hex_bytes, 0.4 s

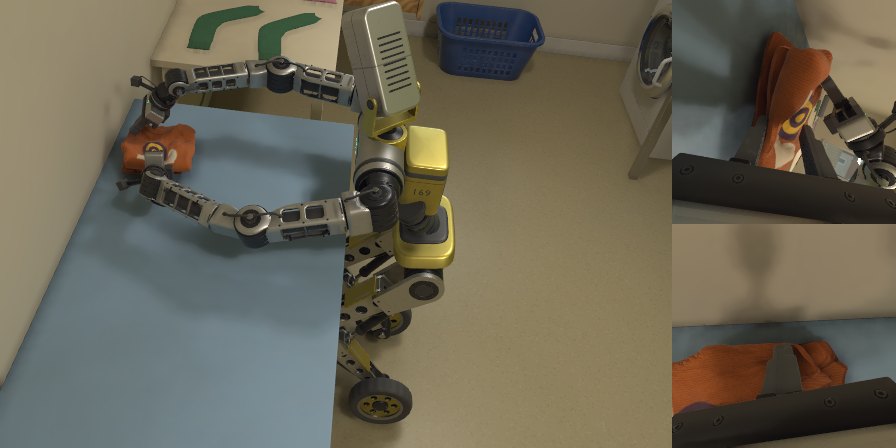R -452 1312 1670, -61 79 -7, -12 -1 99, 0. L -364 1312 1533, -15 41 90, -7 -91 40, 40. Base. Camera 1368, 7 70 71, 100 -10 0

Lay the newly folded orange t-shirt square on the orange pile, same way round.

800800800800800800FFC81179C6EC800800800A2D800800800
